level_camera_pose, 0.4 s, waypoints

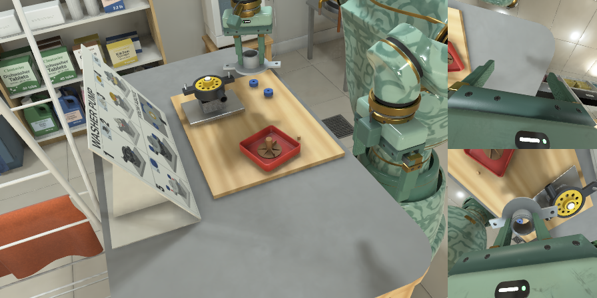R 14 478 879, 1 100 0, -99 1 13, 41. L 208 490 473, 0 100 0, 31 0 -95, 110. Base. Camera 658, -8 66 75, 99 11 0
R503619470501600500401501513041 L552622368500600500531500405110 B500500500

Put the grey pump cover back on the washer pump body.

R475621478501600500404501473031
